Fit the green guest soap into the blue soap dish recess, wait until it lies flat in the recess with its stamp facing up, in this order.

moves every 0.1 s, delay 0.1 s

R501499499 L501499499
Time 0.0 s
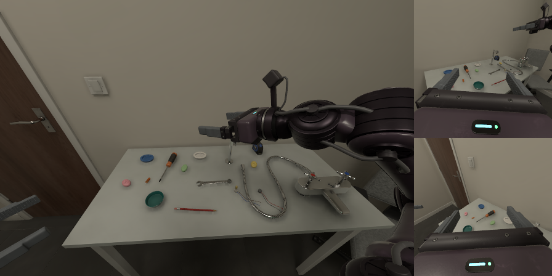C533 R505543333428529563566502575110e616565286 L409575288560507580580497440110e402608176

B502504498
B509513493
B518525486
B525535481
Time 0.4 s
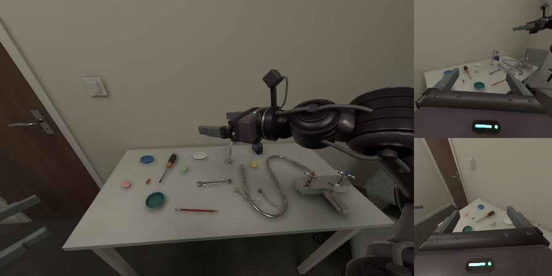C533 R505543334428529563566503575110e615565287 L409574288560507580580497440110e402608176

B530542477
B533546475
B533546475
L502499499 B530541477
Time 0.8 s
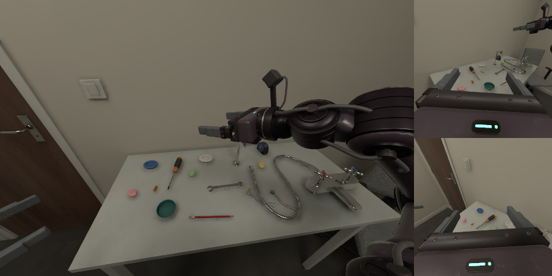C533 R505543334428530563566502575110e618565286 L409575288560507580580496440110e406608174

B524534481
B517524486
B508512493
hold
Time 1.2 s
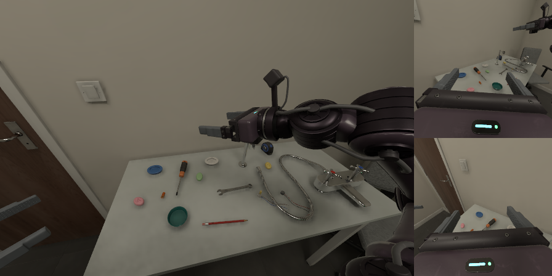C534 R506543333428530563566502575110e618565285 L410575287560507579580496440110e404608175

hold
hold
R499501500
hold
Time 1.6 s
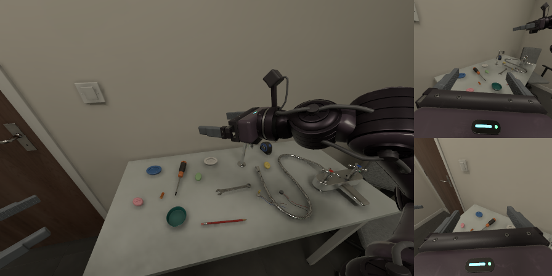C533 R505543333428529563566502575110e615565286 L409575288560507580580497440110e401608176

hold
hold
hold
hold
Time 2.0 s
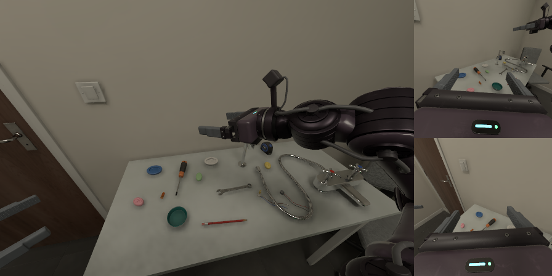C533 R505543333428529563566502575110e616565286 L409575288560507580580497440110e402608176

R500502500500501500460e496503505
R498511504497504499460e486512520
R496523507495507497460e478513529
R493534511493510496460e478503527
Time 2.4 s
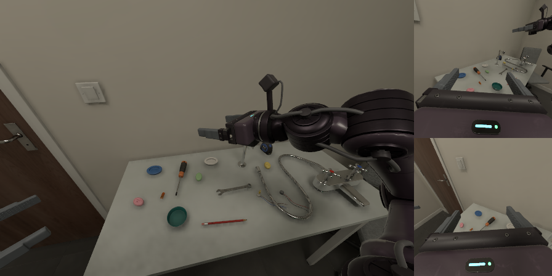C533 R505546334430531564568503573108e613567290 L409575288560507580580497440110e402608176

R491542512490512495463e480493525
R492541512490513495500e480488524
R493539511491512496500e482485519
R493539510491511496500e485479516
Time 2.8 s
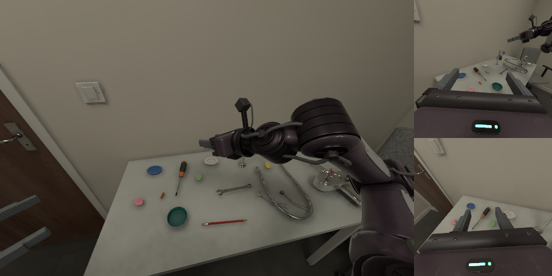C533 R501565340446546570581508558056e604566300 L409575288560507580580497440110e402608176

R494538511491511495500e484471516
R493539511491512495500e477470518
R492543511490513495500e471471519
R492547512489514495500e465472519
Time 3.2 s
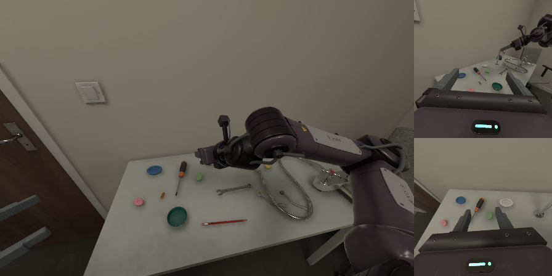C533 R497582346462559571591509541056e596554308 L409575288560507580580497440110e402608176

R493548513489514494500e462479518
R493548512489514494500e457484517
R492548511489514494500e453485515
R492547511489514495500e453485511
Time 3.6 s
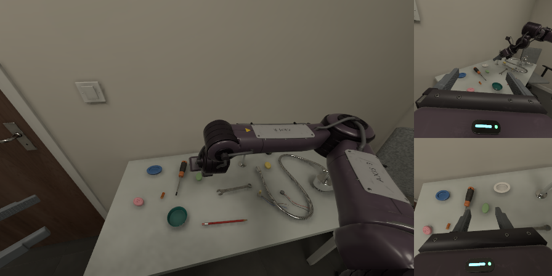C534 R493604352483573566598506519056e579544316 L410575288560507580580497440110e402608176

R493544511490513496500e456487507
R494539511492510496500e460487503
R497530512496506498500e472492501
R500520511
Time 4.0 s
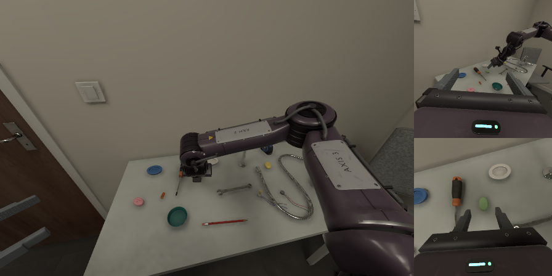C534 R490623358500582558600500501056e560537319 L410575287560507580580497440110e403608176

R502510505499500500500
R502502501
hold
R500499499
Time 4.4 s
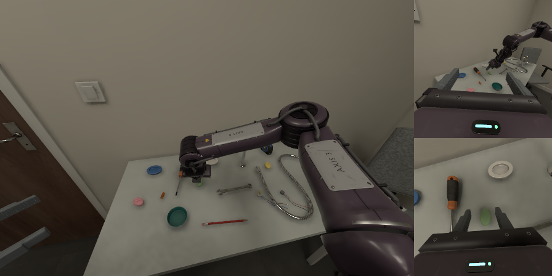C534 R490627360501582557600500500056e556538319 L410575287560507580580497440110e402608176

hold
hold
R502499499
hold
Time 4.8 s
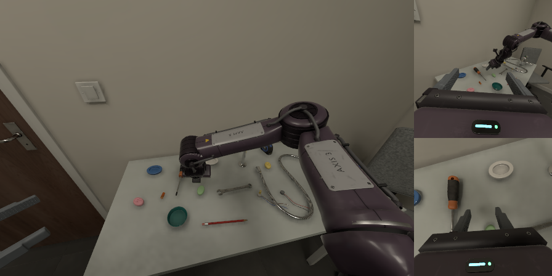C534 R490627360500582557600500500056e557538319 L410575287560507580580497440110e402608176

hold
R501499499
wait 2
R502500492500503500500
R503500484499507501500e488494499
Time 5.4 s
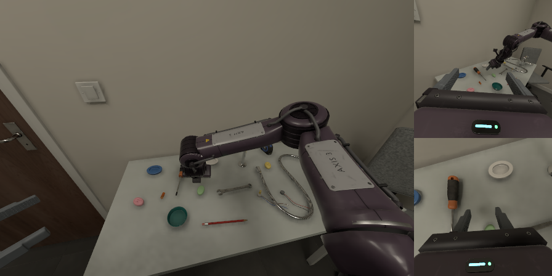C534 R490627359501582557600500499056e557538319 L410575287560507580580497440110e402608176

R503500478499509501500e482488497
R504500475499511500500e479487496
R505501474499511500500e477487495
R504501477499510500500e480488495
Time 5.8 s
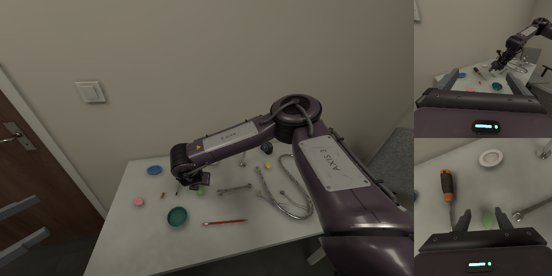C534 R491627350508583555599501484056e550534318 L410575287560507580580497440110e402608176

R504501481498508500500e484490495
R503501487499506500500e488494496
R502500493e493498498
R501500497
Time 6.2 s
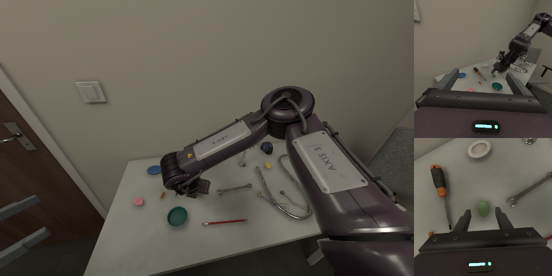C533 R492627343514584553597500474056e543529316 L410575287560507580580497440110e402608176

hold
hold
R502508503499500500500e496500500
R502516507e493499499
R503516509e494502500
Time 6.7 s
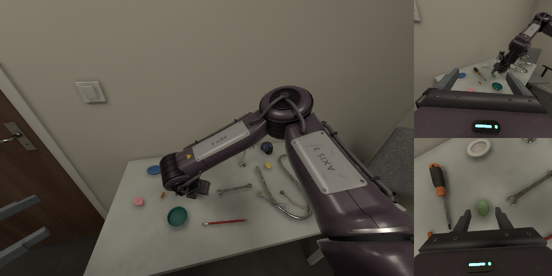C533 R492629343514584552596500473056e542529316 L410575287560507580580497440110e402608176

R503513508
R503511506
R503509504
R503504503
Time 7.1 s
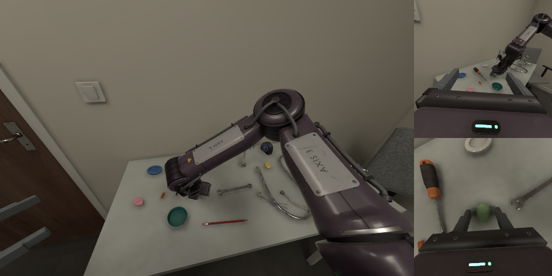C534 R493635346515584552596500473056e540531316 L410575287560507580580497440110e403608176

hold
hold
R500500499500500501497
hold
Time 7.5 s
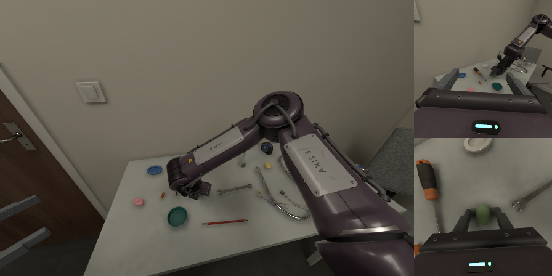C534 R494637348514584552596500474056e540532317 L410575287560507580580497440110e402608176

R501499499
hold
hold
R501500499500500500497
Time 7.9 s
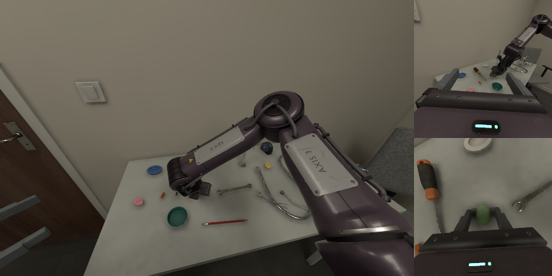C534 R493637347514585552596500473053e541532317 L410575287560507580580497440110e402608176

hold
R501499499500500500497
hold
R501499500500500500497
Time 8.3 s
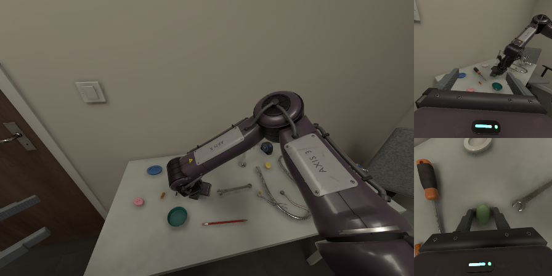C534 R493637347514585552596500473047e541532317 L410575287560507580580497440110e402608176

hold
R501500499500500500497
hold
R501500499500500500497
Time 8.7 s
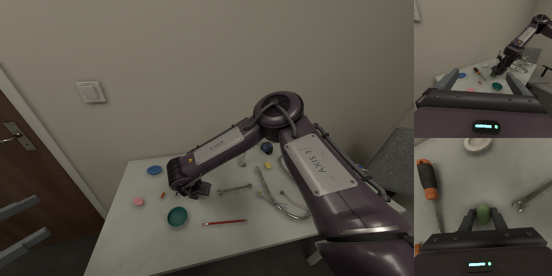C534 R493637347514585551596500473041e541532317 L410575287560507580580497440110e402608176

hold
R502499500500500500497
hold
R501499500500500500497
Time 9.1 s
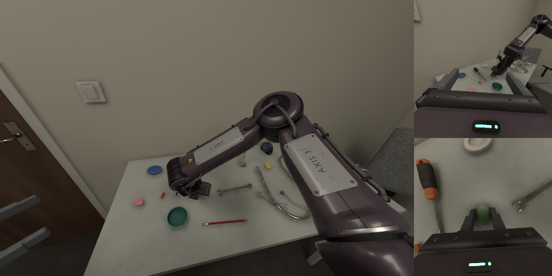C534 R494637347514585551596500473035e541532317 L410575287560507580580497440110e402608176

hold
R501500499500500501497
hold
R501499499500500500497
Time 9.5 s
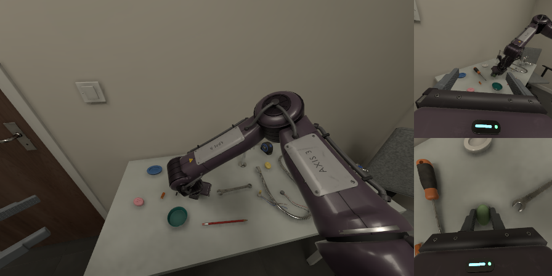C534 R494637347514585551596500473033e541532317 L410575287560507580580497440110e403608176

R501499499500500500497
R501499500500500500497
R501500500500500500497
R501500499500500500497
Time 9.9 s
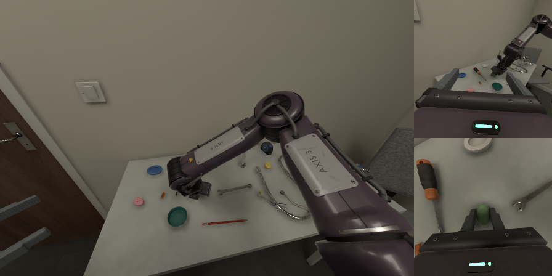C534 R493637348514585551596500473033e541532317 L410575287560507580580497440110e403608176

R501499499500500500497
R501498499500500500497 L502499500500500500460
R500491496501500500497 L504500502499500499500
R499482493500500501497 L506501505499500497500
R496474491498500503497 L508501507498500496500
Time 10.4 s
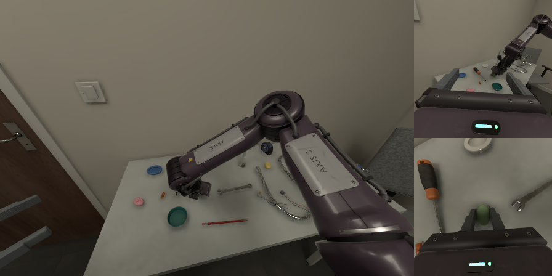C534 R493636347514584552596500473033e541531316 L410575288560507579580495440110e402608176

R494472490496501507497 L510502509497501496500
R492478493494502511497 L511502511497501495500
R490487498492502514500 L512503513497500494500
R489490500491502515497e530501500 L513503514496500493500
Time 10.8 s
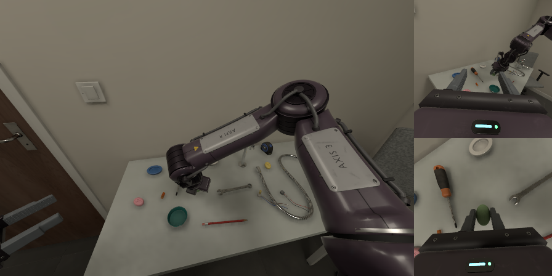C533 R490625343506588547596508472033e549526315 L414577293562506579579488439070e402609179

R489490499491503516500e529502499 L514503514496501493500
R488489498491503516500 L514504514496501493500
R488489499491502515500 L514504514496500492500
R489489500492502515500 L514504515496500492500
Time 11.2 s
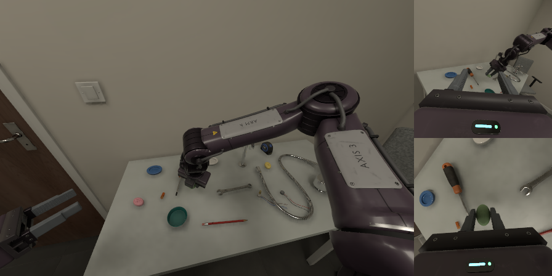C534 R485621343489593536591524466033e562527315 L419578298563504578576477439070e401610182

R489489499492502516500 L514503515496501493500
R489489499491502516500 L514503515496501493500
R489488499491502516500 L514503515496500493500
R489487499491503515500 L514504514496500493500
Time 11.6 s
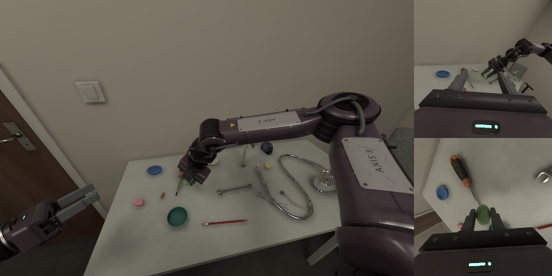C534 R480617343468592524582540459033e574532314 L424580305564501577572464441070e400612188

R489487499491503515500 L513504514497500493500
R489487500492502516500 L513504514496501493500
R489487500492502516500 L514503515496501492500
R489487499491502516500e512513497 L513503515496500492500
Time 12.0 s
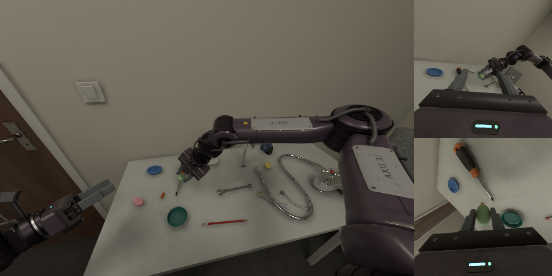C534 R474611343448584514569551450033e583539313 L430582312565499576567453443070e401615193

R489487499491502516500e511513497 L513504514496500493500
R489486500492503516500e510513497 L513504514496501493500
R490486500492503515500 L513503515496501493500
R490486500491502515500 L513504515496500493500
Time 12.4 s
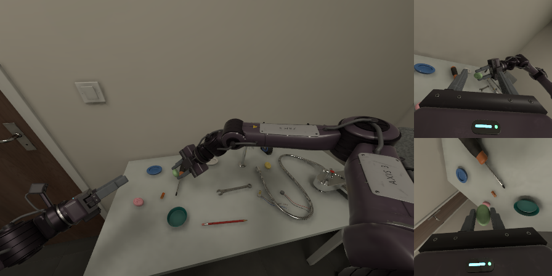C534 R468605343427568505552560439033e588544311 L437584320565495576559440446070e402618200

R490486500491502516500 L514504514496500493500
R490485500491502516500 L513503514496501493500
R490485500492502516500 L512503513497501493500e510507517
R490485500492503515500 L510503512497500494500
